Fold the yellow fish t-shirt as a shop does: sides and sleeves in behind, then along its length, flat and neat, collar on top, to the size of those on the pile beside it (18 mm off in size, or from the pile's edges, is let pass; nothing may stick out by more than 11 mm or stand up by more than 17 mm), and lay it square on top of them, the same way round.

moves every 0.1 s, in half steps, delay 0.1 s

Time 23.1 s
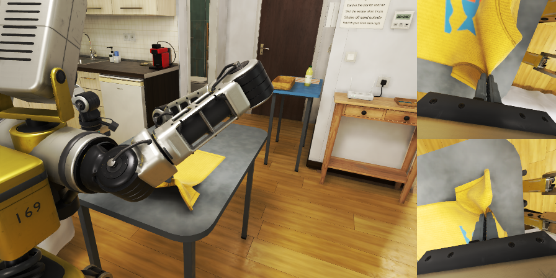C524 R472610424500600500458500409004e522523383 L404609453500600500458501409004e339525464

R500462500e501462502 L500462500e500460500
R500462500e501462502 L500462500e500460500
R500460500e500460500 L500462500e500460500
R500462500e500460500 L500462500e500460500
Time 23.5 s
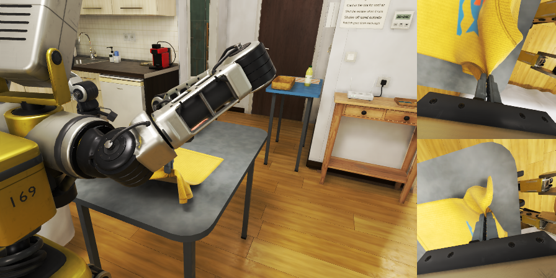C524 R472601424500600500458500409004e522514383 L404600453500600500458501409004e339516464

R500466500e499462503 L498464501e501462502
R500474500e499464507 L498474501e505464504
R500486500 L500488500
hold
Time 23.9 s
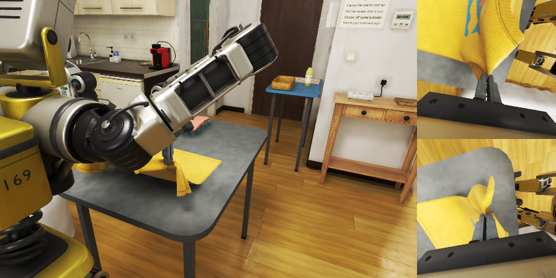C524 R472596424500600500457500409004e522507385 L404595453500600500458501409004e339509464

hold
R500498500
hold
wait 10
R500494500 L499494498
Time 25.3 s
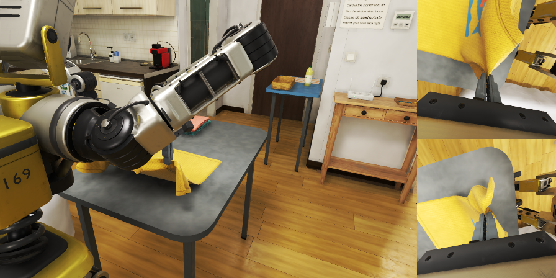C524 R472596424500600500458500409004e522507384 L404595453500600500458501409004e339509464

R500490500 L499488498
R499484498 L500482500
R501480497 L502480499
R501476497 L502476499
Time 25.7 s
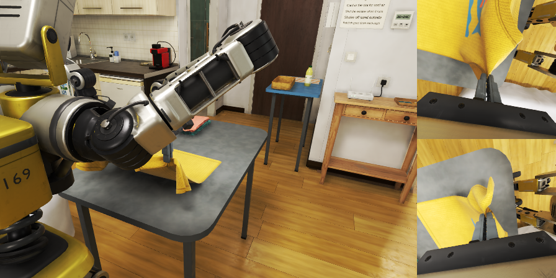C524 R472593424500600500457500409004e522506382 L404591453500600501458501409004e338508463

R501472497 L501470497
R501468497 L501466497
R502466495 L501464497
R502462495 L501460497
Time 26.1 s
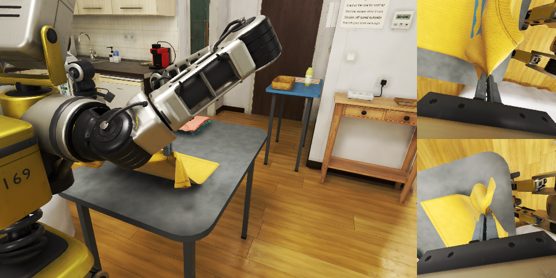C524 R472586423500600500457500410004e523505379 L404584452500600501458501409004e336506461

R502460495 L502458495
R501456493e497484477 L501454493e495480485
R500454491e496482475 L501452493e494480483
R499452489e498486474 L501448493498500501500e495482485
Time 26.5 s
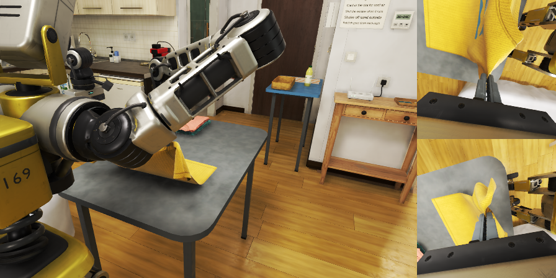C524 R472576422500600500458500409004e522502373 L404574451500600501458501409004e334503458

R501452488e500490473 L503448492e495484485
R501450488e498490474 L502446490
R501448488e498490474 L502444490
R501446488e499490476 L502444490
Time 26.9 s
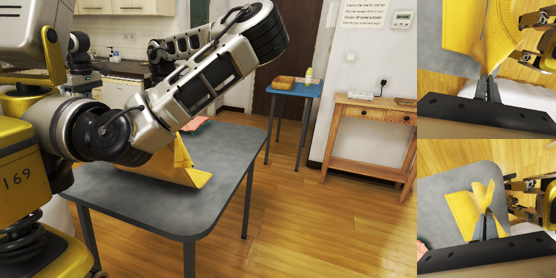C524 R472565419500600500457500410004e522500368 L405562449500600500458500409004e333499454

R502446486e497490477 L502444490
R501448484e497490477 L501444488
R500446482e495490478 L502442486
R500446482e495490478 L501442484
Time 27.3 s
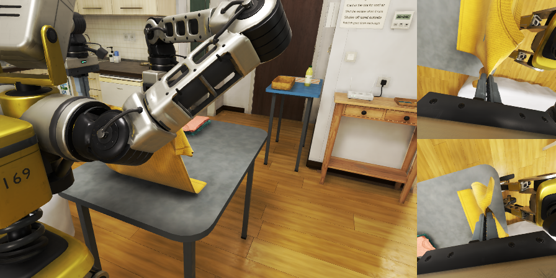C524 R472553416500600500457500410004e521498362 L405550446500600500458500409004e333495451

R499448480 L500444482
R498450479e502500486 L500448482
R498454479e504504491 L499450480
R498458479e502502490 L499452480
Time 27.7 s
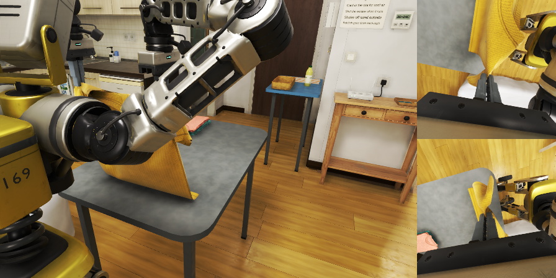C524 R472542411500600500457500410004e521497359 L405538442500600500458500409004e333492447

R498460479 L499454480
R495464478 L496460479e505492493
R495468478 L496464479e505498502
R494472476 L496470479e504496500
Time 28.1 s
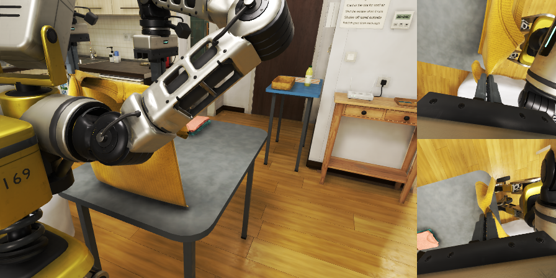C524 R471534406500600500457500410004e520496356 L404528437500600500458500409004e334490445

R494476476e503502492 L495472478
R493478477e507506501 L493476477
R494482479 L494478479
R494484480 L494482480
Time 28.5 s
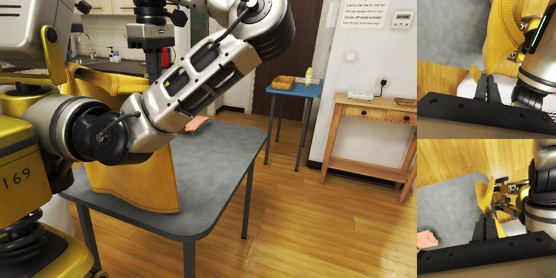C524 R470529402500600500457500410004e521496355 L403523433500600500458500409004e334488443

R495488482 L495486482e503500501
R495490487 L495488487e505504509
R495492491 L497492490e505504509
L497496495
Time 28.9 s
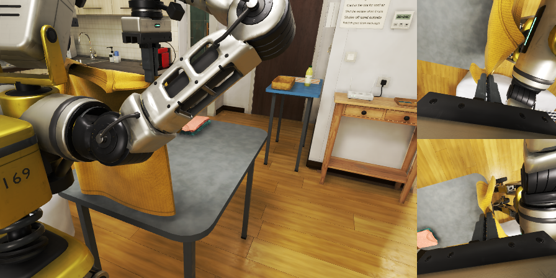C524 R469527398500600500457500410004e520496354 L402521430500600500458500409004e335489444

hold
hold
hold
hold
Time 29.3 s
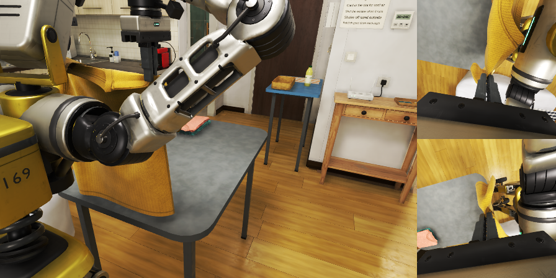C524 R469527398500600500457500410004e520496354 L402521429500600500458500409004e335489444

hold
hold
hold
hold
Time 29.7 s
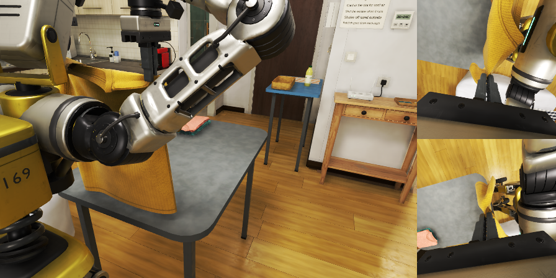C524 R469527398500600500457500410004e520496354 L402521429500600500458500409004e335489444

hold
hold
hold
hold
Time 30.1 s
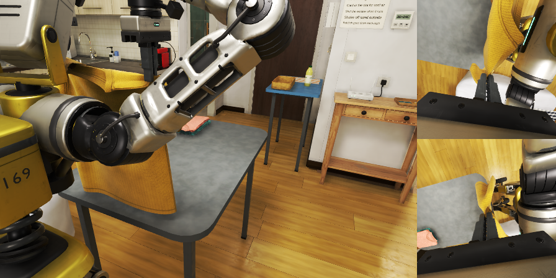C524 R469527398500600500457500410004e520496354 L402521429500600500458500409004e335489444

hold
hold
hold
hold
R504506507 L504506507
